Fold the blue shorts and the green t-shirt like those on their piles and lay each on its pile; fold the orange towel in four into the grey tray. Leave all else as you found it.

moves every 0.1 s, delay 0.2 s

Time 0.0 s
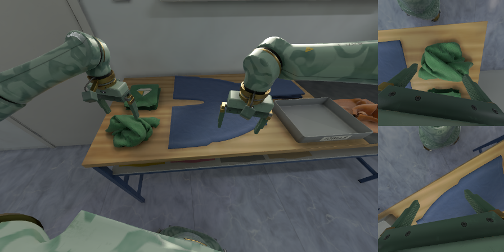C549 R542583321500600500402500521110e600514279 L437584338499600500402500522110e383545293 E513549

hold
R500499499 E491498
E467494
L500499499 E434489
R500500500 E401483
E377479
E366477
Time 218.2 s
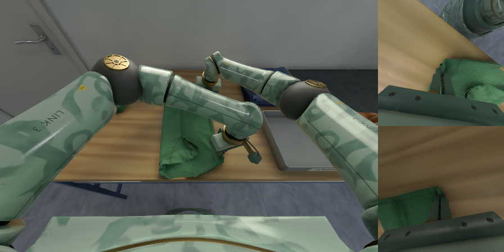C555 R518616377490596526600510502002e569553307 L529615300491600500406491467005e466537304 E500555

R497490499501500497500 L494483499499506496500
R497490500501500497500 L493484499500506496500
R495492500501501497500 L490487499500506496500
R493495499501501497500 L488490499500506496500
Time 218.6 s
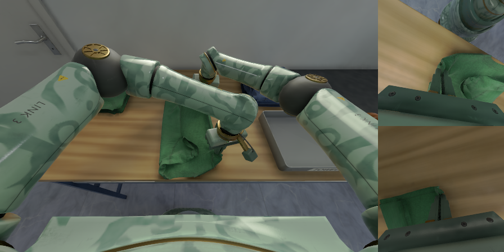C555 R517611377495596528600505502002e567550308 L527609300497600500403497475005e460534306 E500555

R492496499501500497500 L486492499500506496500
R492495500501500498500 L486492500500505497500
R492495500501500498500 L486492500500505497500
R492496499501500497500 L485493499500506496500e476504502
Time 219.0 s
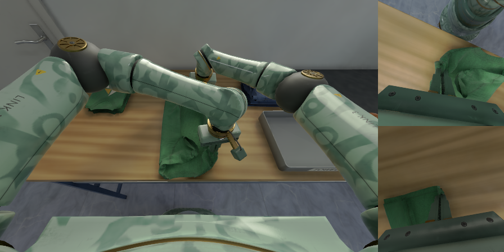C555 R514609377499596529600501501002e564547308 L521604299503600500401503484005e451532308 E500555

R491498499501501496500 L482497499501507495500e471509501
R489500499502501496500 L480502500501508495500
R488502500502501496500 L479503500501509495500
R489504500502501496500 L480504499501509494500
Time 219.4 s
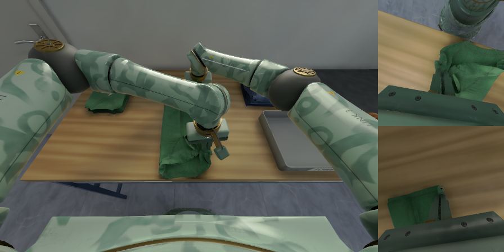C555 R510608377503595530600497500002e559546308 L514602299510600500401510494005e440534308 E500555

R491505499501500496500 L484508500501508494500
R494507499502500496500 L488513500502508495500
R496509500502501496500 L491515500502509495500
R496509500501501496500 L492514499502508495500
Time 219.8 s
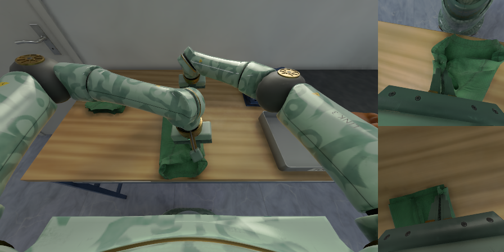C555 R506610377509594533600491500002e552546308 L507605299518598500402518506005e427539307 E500555

R496506499 L495508500501505496500
R498502499501500499500 L498503499
hold
hold
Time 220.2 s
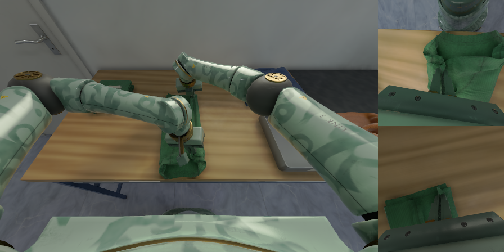C555 R505613377513593534599486498002e546548306 L504610299524597500404524517005e420546304 E500555

hold
hold
L500499500
hold
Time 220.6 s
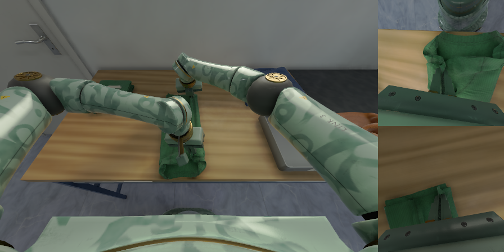C555 R504613377513593535599486498002e546548306 L504610299524597500404524516005e419547304 E500555

R500500500 L499502500
R499502500500500500510 L497505500500500500510
R497502499500500501508 L495504500500500502500
R495500499501499503509 L494501500500500505516
R495498499501499505500 L494499499500500507500
R495498500501499505512 L493499499500500508515
